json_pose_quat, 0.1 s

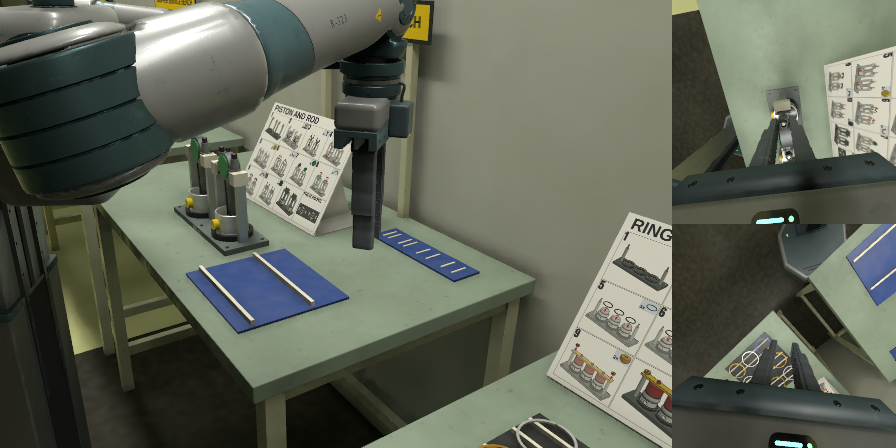R 499 -378 328, 0 0 -100, 39 92 0, 26. L 174 552 243, 0 0 -100, 88 47 0, 22. Base. Camera 396 -1015 604, 10 92 -38, 100 -10 1
{"right": {"position": [0.499, -0.378, 0.328], "rotation": [0.002, 0.197, 0.980, 0.001], "gripper": 0.026}, "left": {"position": [0.174, 0.552, 0.243], "rotation": [0.000, -0.516, -0.856, 0.002], "gripper": 0.022}, "base": [0.000, 0.000, 0.000]}

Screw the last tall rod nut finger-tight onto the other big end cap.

{"left": {"rotation": [0.000, -0.517, -0.856, 0.002], "gripper": 0.000}}
